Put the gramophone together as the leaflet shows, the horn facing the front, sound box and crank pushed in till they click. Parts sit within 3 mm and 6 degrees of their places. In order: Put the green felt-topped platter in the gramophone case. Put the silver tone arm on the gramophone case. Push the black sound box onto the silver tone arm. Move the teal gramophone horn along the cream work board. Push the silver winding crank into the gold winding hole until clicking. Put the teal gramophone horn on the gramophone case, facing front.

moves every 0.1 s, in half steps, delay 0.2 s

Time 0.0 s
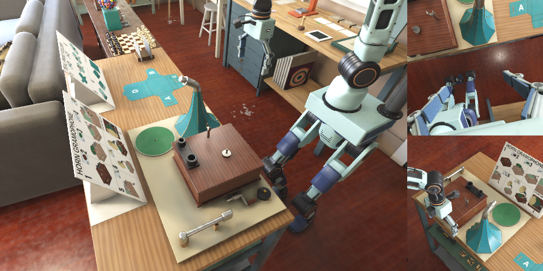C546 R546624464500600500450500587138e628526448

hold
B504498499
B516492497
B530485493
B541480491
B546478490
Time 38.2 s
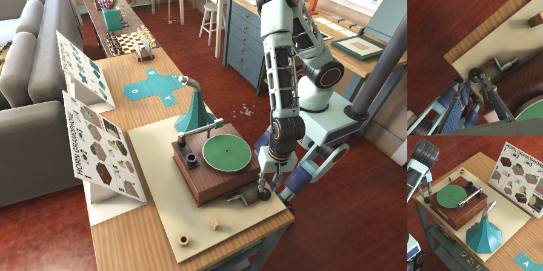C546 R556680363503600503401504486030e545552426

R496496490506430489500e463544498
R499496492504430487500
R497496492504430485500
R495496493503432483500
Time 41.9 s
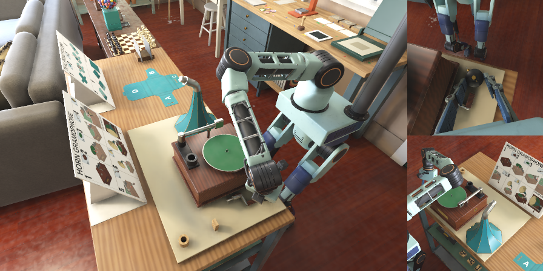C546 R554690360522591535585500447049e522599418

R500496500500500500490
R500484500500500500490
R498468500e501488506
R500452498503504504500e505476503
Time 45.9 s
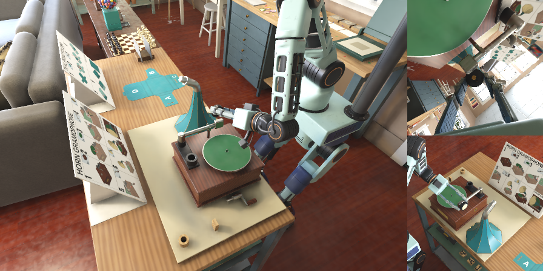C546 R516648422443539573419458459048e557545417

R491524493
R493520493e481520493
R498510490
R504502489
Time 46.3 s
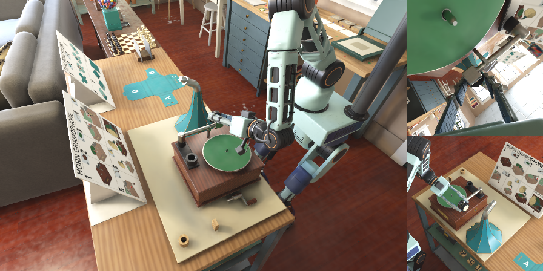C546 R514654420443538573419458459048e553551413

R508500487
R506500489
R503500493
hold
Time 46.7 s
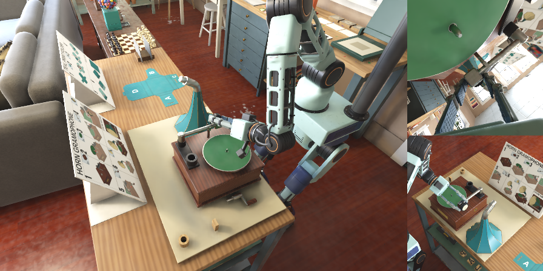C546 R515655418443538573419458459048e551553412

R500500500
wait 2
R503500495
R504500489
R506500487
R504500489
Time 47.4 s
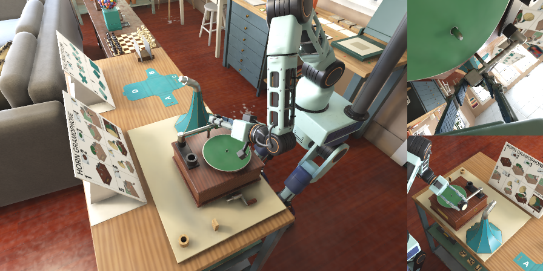C546 R515655417443538573419458459048e551553411

R504500489
R506502487
hold
hold
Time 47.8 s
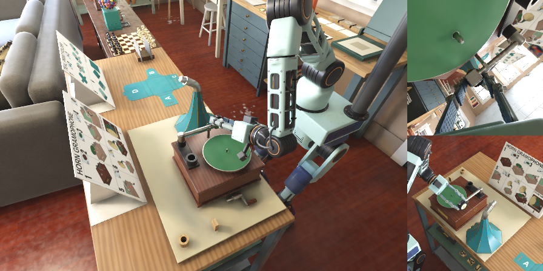C546 R516655416444538574419458459048e551554410

R503500491
R502500498
R498500502496498499500
R497502507493498497500
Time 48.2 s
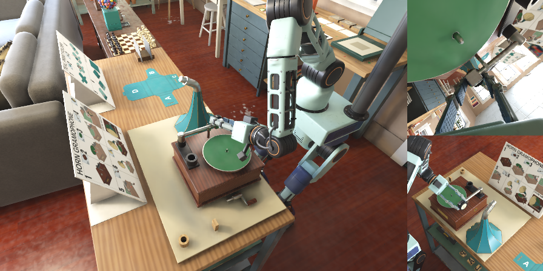C546 R516655416444538574419458460048e551554410

R495502509491500497500
R495502509493500497500
hold
R495502507
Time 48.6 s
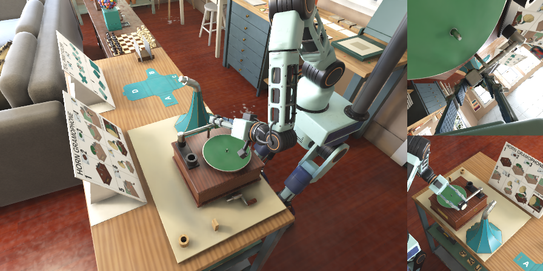C546 R515655416444542571418458461048e553551413

hold
hold
R495502509500500500511
hold
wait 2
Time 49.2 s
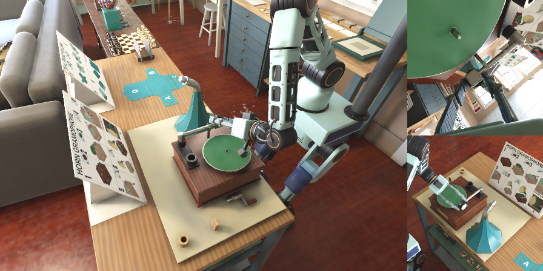C546 R515655417444543571418458461051e553550414

R504492499
R510480498
R516468501
R519460505
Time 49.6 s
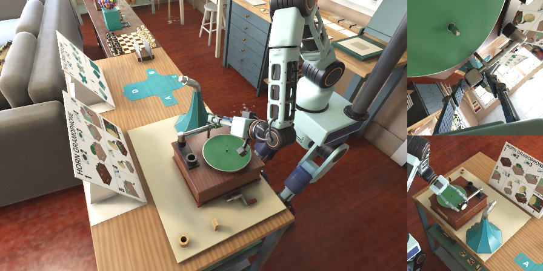C546 R515655418444543571418458461059e553550415

R514456512496502501500
R507456519486506502500
R496458527474512502500
R484458537462518502500
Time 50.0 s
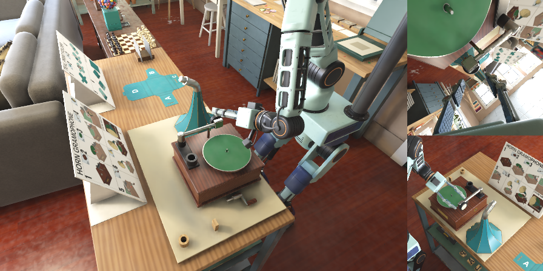C546 R518645419445545570418457463059e561543419

R476462540452524504500
R470464541444532503500
R468464541439538501500
R468464540439544500500
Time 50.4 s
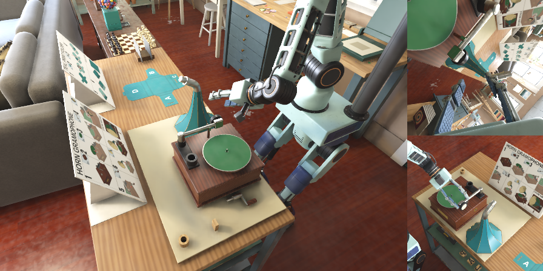C546 R515637427453564561416447491059e579531434

R467466538441546497500
R463468536444548493500
R464468540448550490500
R462470542449554486500
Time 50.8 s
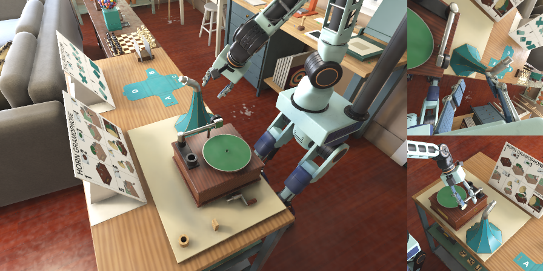C546 R508629436471587539421455541059e597526442

R464472542457550483500
R462474540465544483500
R464478540473536486500
R467484538482524489500
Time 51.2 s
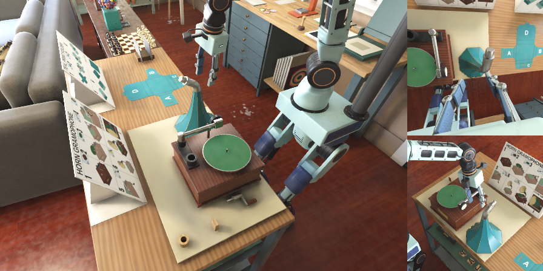C546 R499622445492599512442485580059e590527446

R474494530491514493500
R481504521497506496500
R488508512
hold
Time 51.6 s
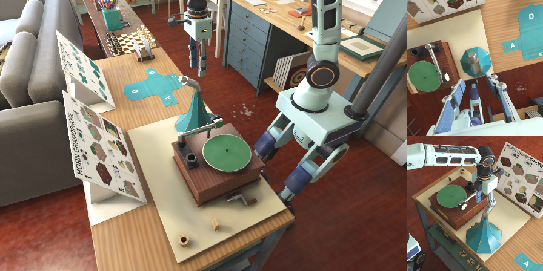C546 R493619452500600501455499589059e579530452

hold
hold
R500512500e499502508
R500526500
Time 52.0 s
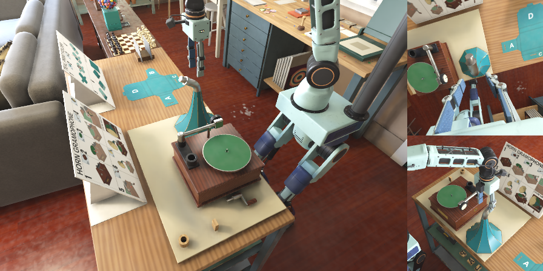C546 R492620453501600501455499589059e577531452

R500538502498498498500
R500544500
R500548500
R500548500
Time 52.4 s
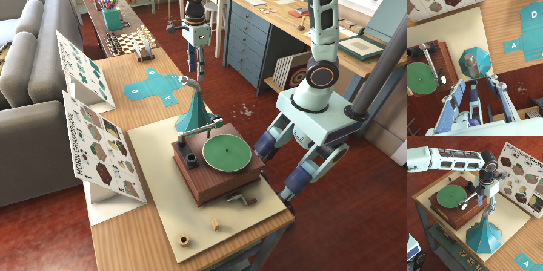C546 R492626453501600500454500589059e576532454

R500544500
R500540500
R500528500
R500518500
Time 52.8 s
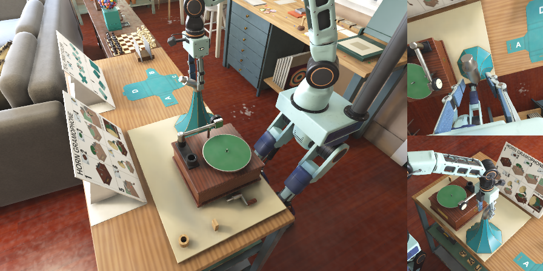C546 R492637453501600500454501589059e572533455

R500508500
hold
hold
R500500500500500500460
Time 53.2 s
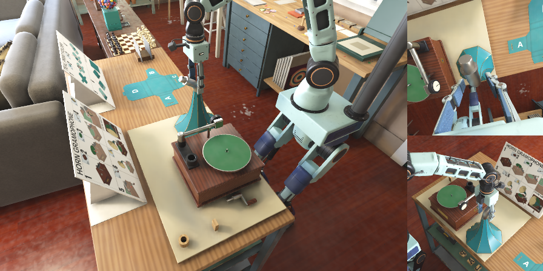C546 R492640453501600500454500589059e571534455

R500500500500500500460
R500500500500500500460
R500500500500500500460
R500500500500500500466
hold
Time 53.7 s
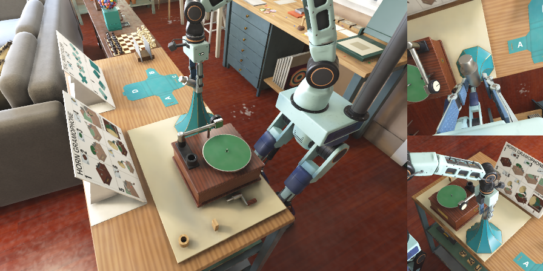C546 R492640453501600500454500589034e571534455

R500496498
R500484498
R498468498
R487456494500508500500
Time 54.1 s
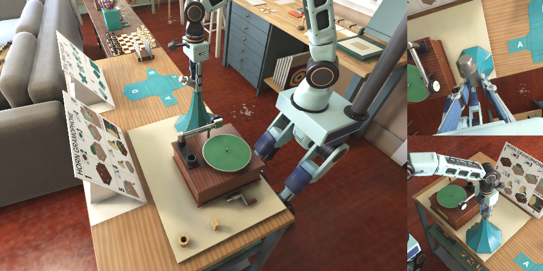C546 R492640453501600500454501589029e571534455

R471452484500516500500
R447460474500524500500
R428472465500534502500
R416488459500540502500
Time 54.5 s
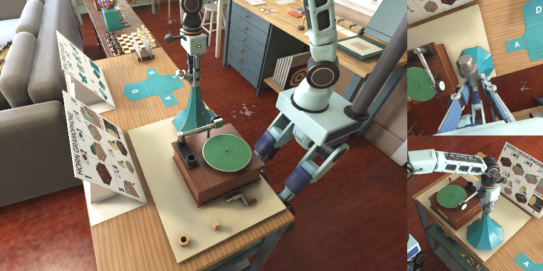C546 R489632452502600500459501591029e571534454

R412496455500546502500
R412504455500546502500
R414510457500542502500
R421518460501536504500
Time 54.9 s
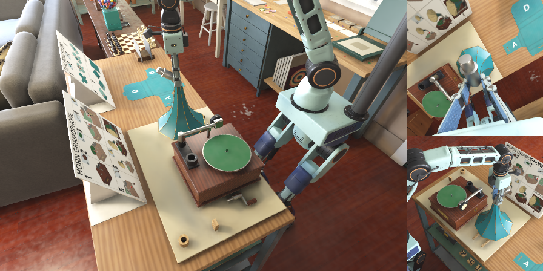C546 R471628443502600500488500599029e556542452

R430526465501530504500
R443530471498520502500
R458532478498512502500
R476530490
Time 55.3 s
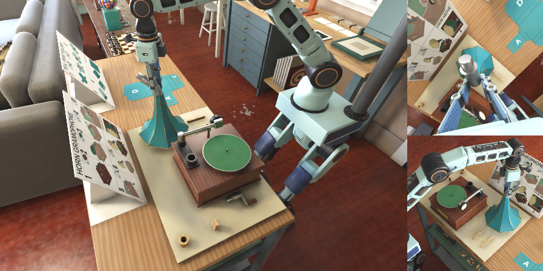C546 R454632435502600500516499599029e540555446

R491522495
R498516500
R500514500
hold
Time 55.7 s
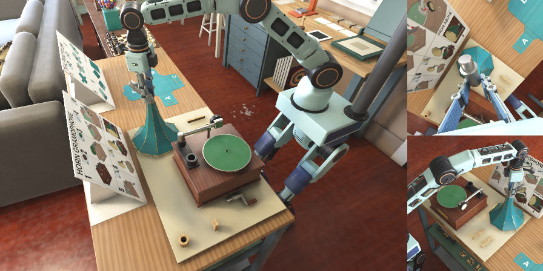C546 R448638431501600500522500598029e534562444

hold
R502504500500500500524
hold
hold
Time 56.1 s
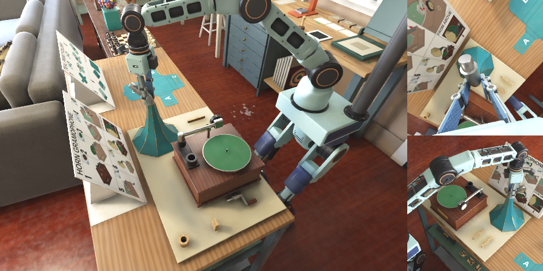C546 R448640432501600499522500598029e534562444

hold
R500500500
hold
R500498500
